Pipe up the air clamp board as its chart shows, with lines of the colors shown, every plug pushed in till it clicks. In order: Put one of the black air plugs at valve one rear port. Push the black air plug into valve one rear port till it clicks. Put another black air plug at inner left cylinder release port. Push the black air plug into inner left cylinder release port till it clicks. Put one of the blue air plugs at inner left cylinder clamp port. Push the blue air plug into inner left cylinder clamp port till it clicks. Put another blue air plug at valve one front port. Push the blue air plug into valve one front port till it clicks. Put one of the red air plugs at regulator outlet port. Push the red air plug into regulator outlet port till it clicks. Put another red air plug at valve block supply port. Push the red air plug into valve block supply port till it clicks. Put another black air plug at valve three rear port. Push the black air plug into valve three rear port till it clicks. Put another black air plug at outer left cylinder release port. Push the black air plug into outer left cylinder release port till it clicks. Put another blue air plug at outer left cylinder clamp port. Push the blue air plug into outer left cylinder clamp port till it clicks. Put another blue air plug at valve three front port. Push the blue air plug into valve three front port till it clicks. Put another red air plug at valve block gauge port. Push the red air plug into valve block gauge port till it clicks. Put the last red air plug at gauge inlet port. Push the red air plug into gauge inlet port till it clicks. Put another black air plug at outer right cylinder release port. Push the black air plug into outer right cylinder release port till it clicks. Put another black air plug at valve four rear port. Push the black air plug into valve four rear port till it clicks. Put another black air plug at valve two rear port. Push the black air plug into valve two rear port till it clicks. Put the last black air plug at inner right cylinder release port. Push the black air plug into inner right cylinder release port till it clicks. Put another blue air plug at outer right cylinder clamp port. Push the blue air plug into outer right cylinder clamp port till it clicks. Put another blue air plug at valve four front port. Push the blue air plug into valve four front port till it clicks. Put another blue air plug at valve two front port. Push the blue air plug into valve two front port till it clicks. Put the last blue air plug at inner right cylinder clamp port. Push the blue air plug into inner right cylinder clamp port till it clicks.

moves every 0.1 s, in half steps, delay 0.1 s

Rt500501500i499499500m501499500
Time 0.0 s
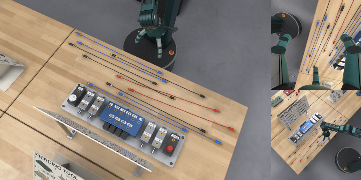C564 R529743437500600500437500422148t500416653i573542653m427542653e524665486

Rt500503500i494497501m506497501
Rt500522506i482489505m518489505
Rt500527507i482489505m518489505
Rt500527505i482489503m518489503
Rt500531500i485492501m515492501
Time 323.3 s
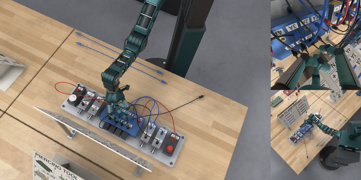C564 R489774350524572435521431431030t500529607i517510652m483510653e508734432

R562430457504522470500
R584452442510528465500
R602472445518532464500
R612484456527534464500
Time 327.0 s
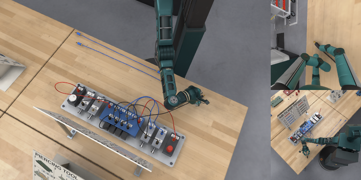C564 R598798388559574532434567465030t500529607i517510652m483510653e546756429

hold
hold
hold
hold
hold
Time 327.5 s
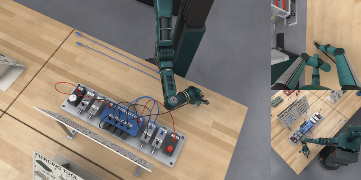C564 R598798388559574532434567465030t500529607i517510652m483510653e546755429

hold
hold
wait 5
R503506503500502500500
R509512506500504500500
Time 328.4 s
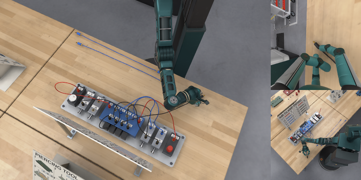C564 R598798388559574532434567465030t500529607i517510652m483510653e546756429

R518522511498506499500
R523526513498508499500
R520524512
R512518508
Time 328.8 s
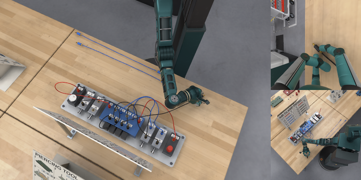C564 R602802391560574528433567468030t500530607i517510652m483510653e547760433

R507510504
hold
hold
Ri492496501m508496501
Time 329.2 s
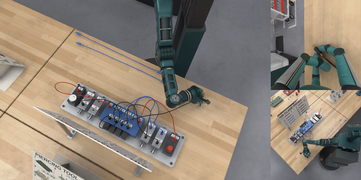C564 R603804391561574528433567468029t500529607i517510652m484509652e547760434

Ri488493497m512493496
Ri491495497m510494496
Ri494498497m507497496
Ri494498497m507498497
